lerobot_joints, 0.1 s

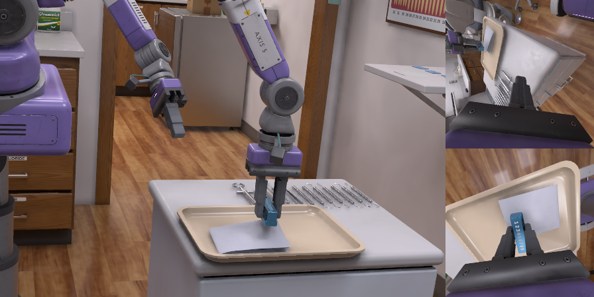R joints -8 66 -24 85 4 31 -88, 516 -202 848, -1 0 -100, -99 14 0, 23. L joints 53 56 26 104 12 31 -35, 430 198 892, 17 -72 -67, -15 65 -74, 0. Torso joints 324. Camera 39 -1381 1308, 29 92 -26, 96 -28 9
{"right_j1.pos": -7.7, "right_j2.pos": 65.5, "right_j3.pos": -24.3, "right_j4.pos": 85.0, "right_j5.pos": 3.6, "right_j6.pos": 30.9, "right_j7.pos": -88.0, "right_grip.pos": 25, "left_j1.pos": 52.7, "left_j2.pos": 55.9, "left_j3.pos": 26.5, "left_j4.pos": 104.2, "left_j5.pos": 11.9, "left_j6.pos": 31.2, "left_j7.pos": -34.9, "left_grip.pos": 0, "t1.pos": 324.1}

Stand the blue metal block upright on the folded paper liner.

{"right_j1.pos": -5.4, "right_j2.pos": 65.0, "right_j3.pos": -23.1, "right_j4.pos": 84.2, "right_j5.pos": 1.3, "right_j6.pos": 31.3, "right_j7.pos": -92.8, "right_grip.pos": 19, "left_j1.pos": 52.8, "left_j2.pos": 55.9, "left_j3.pos": 26.5, "left_j4.pos": 104.2, "left_j5.pos": 11.9, "left_j6.pos": 31.2, "left_j7.pos": -34.9, "left_grip.pos": 0, "t1.pos": 324.2}
